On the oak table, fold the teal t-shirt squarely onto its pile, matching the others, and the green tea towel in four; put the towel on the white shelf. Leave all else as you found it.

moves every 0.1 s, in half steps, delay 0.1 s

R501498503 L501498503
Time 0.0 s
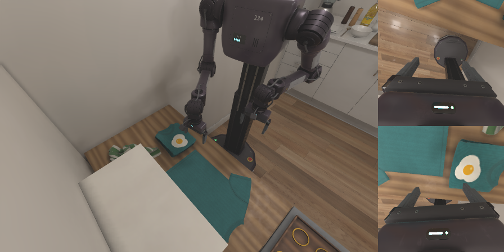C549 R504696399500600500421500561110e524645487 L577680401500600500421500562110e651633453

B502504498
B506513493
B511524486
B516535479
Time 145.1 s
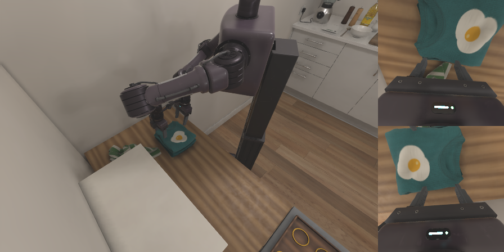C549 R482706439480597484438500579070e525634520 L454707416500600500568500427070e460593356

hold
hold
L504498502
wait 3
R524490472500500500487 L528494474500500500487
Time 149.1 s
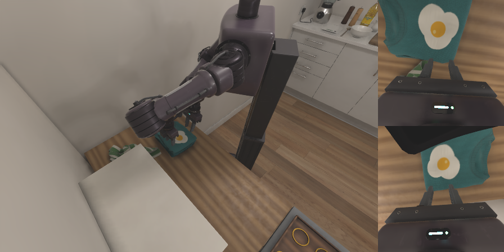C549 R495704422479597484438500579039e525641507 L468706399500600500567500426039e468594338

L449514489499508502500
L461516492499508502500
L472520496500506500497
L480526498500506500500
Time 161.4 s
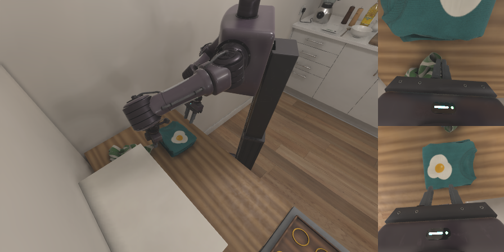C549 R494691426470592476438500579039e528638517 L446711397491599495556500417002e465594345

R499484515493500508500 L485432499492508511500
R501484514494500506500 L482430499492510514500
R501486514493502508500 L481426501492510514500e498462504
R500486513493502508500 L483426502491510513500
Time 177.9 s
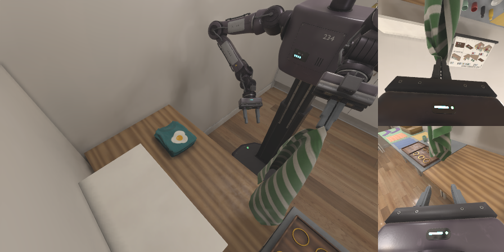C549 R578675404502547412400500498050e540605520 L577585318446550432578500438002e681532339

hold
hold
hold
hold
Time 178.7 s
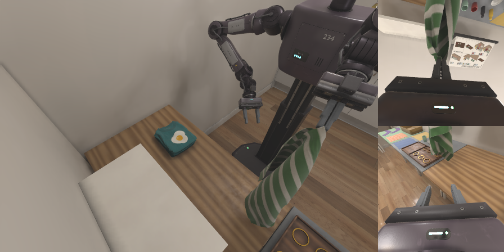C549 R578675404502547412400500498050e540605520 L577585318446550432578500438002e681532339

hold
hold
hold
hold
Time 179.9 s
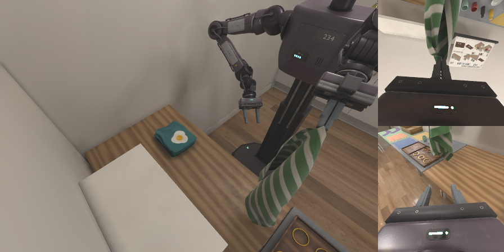C549 R578675404502547412400500498050e540605520 L577585318446550432578500438002e681532339

hold
hold
hold
hold
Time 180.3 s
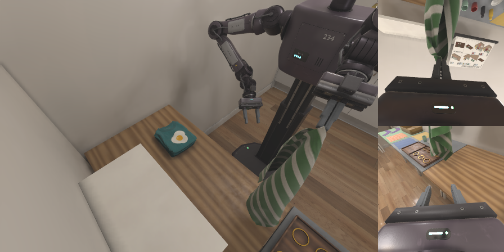C549 R578675404502547412400500498050e540605520 L577585318446550432578500438002e681532339

hold
hold
hold
hold
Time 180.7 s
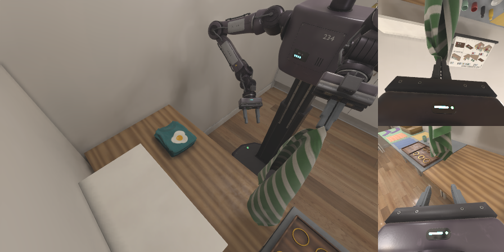C549 R578675404502547412400500498050e540605520 L577585318446550432578500438002e681532339

hold
hold
hold
hold
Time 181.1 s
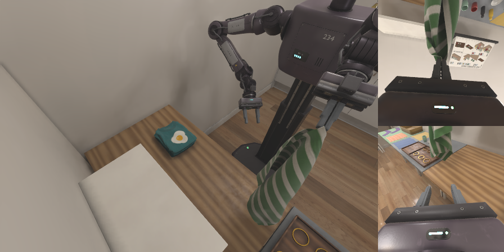C549 R578675404502547412400500498050e540605520 L577585318446550432578500438002e681532339

hold
hold
hold
hold
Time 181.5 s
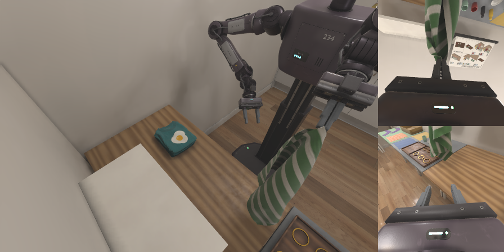C549 R578675404502547412400500498050e540605520 L577585318446550432578500438002e681532339

hold
hold
hold
hold
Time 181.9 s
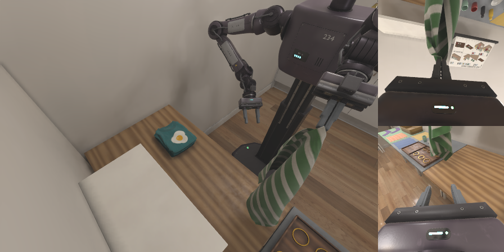C549 R578675404502547412400500498050e540605520 L577585318446550432578500438002e681532339

hold
hold
hold
hold
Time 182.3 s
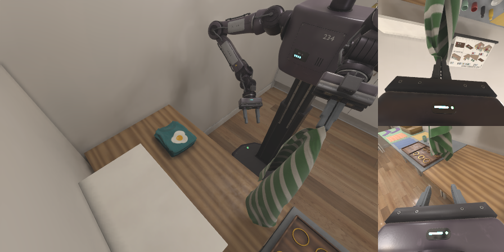C549 R578675404502547412400500498050e540605520 L577585318446550432578500438002e681532339

hold
hold
hold
hold
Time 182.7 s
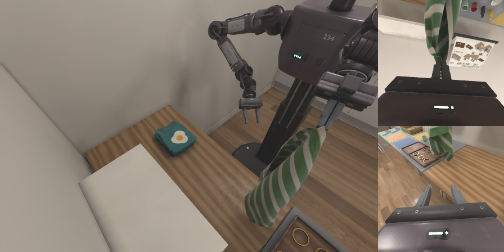C549 R578675404502547412400500498050e540605520 L577585318446550432578500438002e681532339

hold
hold
hold
R501500498 L501498503500504500500
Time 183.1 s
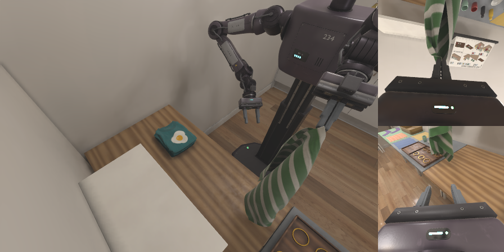C549 R578675404502547412400500498050e540605520 L577585318446550432578500438002e681532339

R501500494497498501500 L500498504500508500500
R500500491497496501500 L500498504500512500500
R499502493498496499500 L498498504500514500500e525532479
R499502493498496499500 L498498504500516500500
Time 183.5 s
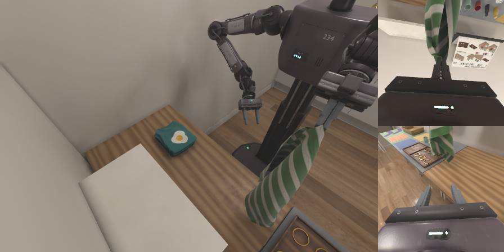C549 R578675403504546411400500496050e540605519 L577585318442550436574500432002e684534337

R499500493497496501500 L498498504499520502500e533544477
R499500493497496501500 L497498505499524502500
R499502493496496500500 L496500507500526500500e536552481
R499500493 L493500508500528500500e533558481
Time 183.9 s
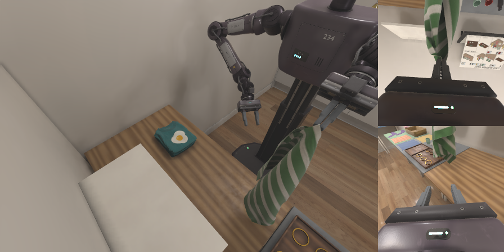C549 R577676401506544410400500493050e539606518 L576585319432550446562500421002e692543333

R499500493498498499500 L493498508502530501500
R499500493498496499500 L493498508502532501500
R499502493497496501500 L493498508500532500500
R498502495497496501500 L493498510499532502500
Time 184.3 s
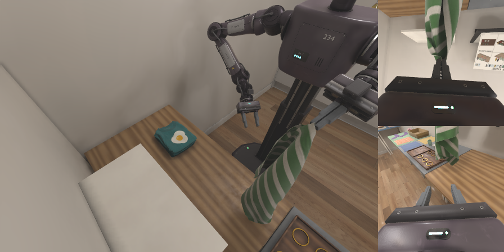C549 R576676399509542410400500490050e539606517 L574585320422550464542500409002e700555330

R497500494 L493498510499534502500
R498500492496498500500 L493498510500534500500
R499502493496496500500 L493498510500532500500
R498502495498496499500 L493498510500530500500
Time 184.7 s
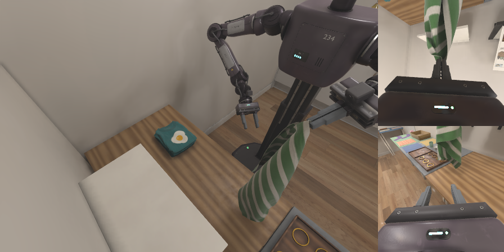C549 R576677397511540409401500488050e538607516 L572585322415550484518500402002e705562330

R498500495498496499500 L493498508500530500500
R500500496497496501500 L493498510500530500500
R498502495497498501500 L493500510499528502500
R499502493498498499500 L493500510499530502500
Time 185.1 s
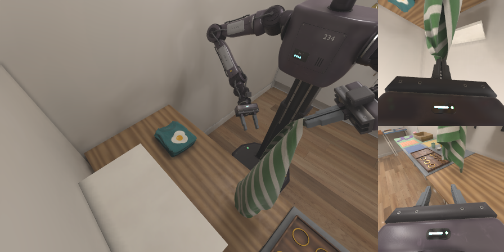C549 R575677395514539409401500485050e538608514 L570585323414550504495500400002e704563329

R499500493496496498500 L493502510500530500500
R499500493496496500500 L491502509500530500500e473480495
R498502495497496501500 L490502510500530500500
R498500495498496499500 L492502511500530500500
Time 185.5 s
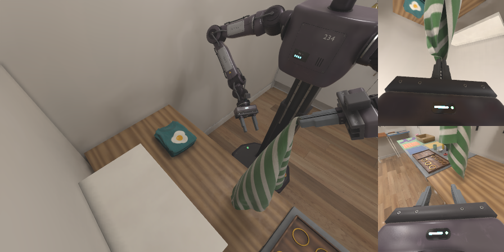C549 R575678393516536408402500483050e537609513 L567586324417550524472500404002e701561328

R497500494498498499500 L493504510500528500500
R497500494497498501500 L493504508500526500500
R499500493497496501500 L493504508500526500500
R501500494496496498500 L493504508500524500500
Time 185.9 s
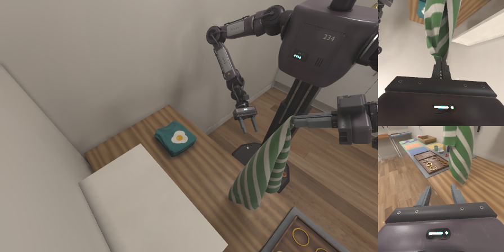C549 R574678391518535408402500480050e537609512 L565587326424550541453500412002e694558326

R498502495496496498500 L495506509500520500500
R498502495 L496506507500516500500
R498500495497498501500 L496504507500514500500
R498500495497496501500 L499506506500512500500
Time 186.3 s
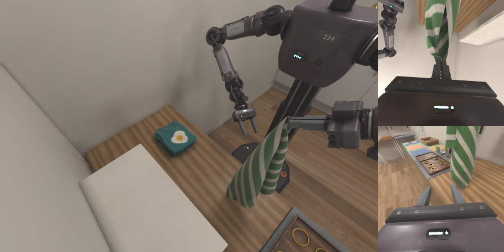C549 R574679389521533408402500478050e537610510 L564589327431550552440500420002e688557325

R499502493498496499500 L500508504500508500500
R499502493498496499500 L498510504500508500500
R499500493496496498500 L500512504500508500500
R498500495 L500514504500506500500
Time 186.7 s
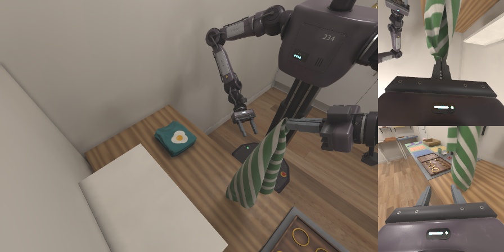C549 R573679387524531408403500475050e536611508 L563591327435550557435500424002e684556325

R498500495497498501500 L500516504500506500500
R499500493497496501500 L500516504499506502500
R499500493498496499500 L500518504
R498502495496496498500 L501520503500502500500
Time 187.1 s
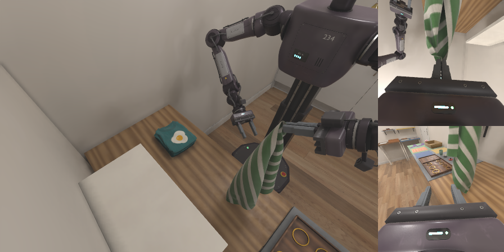C549 R572680385526529408404500472050e536612507 L562595328437550559431500427002e682557324

R498502495 L502518501
R499500497 L501508503500502500500
L503502504
L503498504
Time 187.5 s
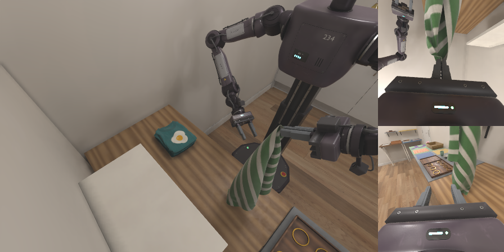C549 R572680384528528408404500471050e536613505 L562598328438550560430500428002e681558324

hold
hold
hold
hold
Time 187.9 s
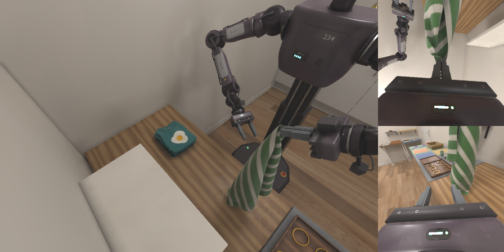C549 R572680384528528408404500471050e536613505 L562598328438550560431500428002e681558324

hold
L501496503
hold
hold
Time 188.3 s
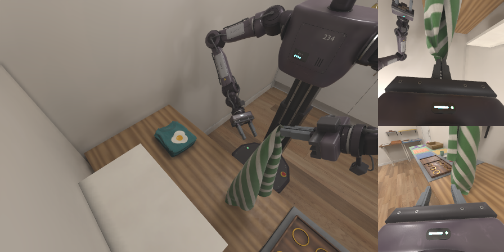C549 R572680384528528408404500471050e536613505 L562598328438550560430500428002e681558324

hold
hold
hold
hold
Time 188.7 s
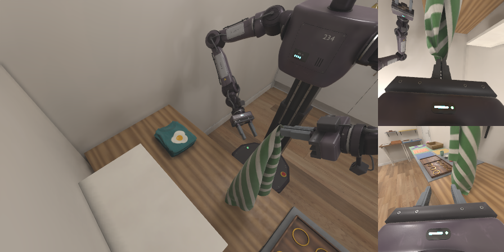C549 R572680384528528408404500471050e536613505 L562598328438550560431500428002e681558324

hold
hold
hold
hold
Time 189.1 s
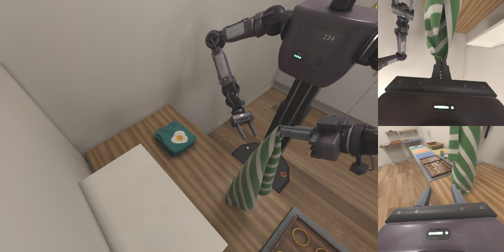C549 R572680384528528408404500471050e536613505 L562598328438550560430500428002e681558324

hold
hold
hold
hold
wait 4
